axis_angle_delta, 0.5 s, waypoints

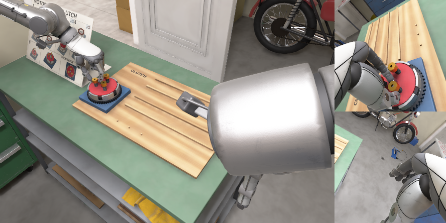R 535 -317 304, 0 0 -100, 100 0 0, 104, tips 9 -10 133, 25 112 135, 7 113 135, -11 113 131. L 557 342 93, 0 0 -100, -58 82 0, 12, tips 16 -32 133, 16 -71 136, 7 -47 70, -12 -45 63. Camera 283 -391 659, 45 55 -71, 76 -65 -2

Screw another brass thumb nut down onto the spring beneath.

right position: 0.0 0.0 0.0
left position: 0.0 -0.1 2.2; rotation: 0.03 0.01 1.00 22.7; gripper: 1.3; thumb: 0.0 0.2 0.1; index: 0.0 0.0 0.0; middle: 0.0 0.0 0.6; ring: 0.1 0.2 0.8
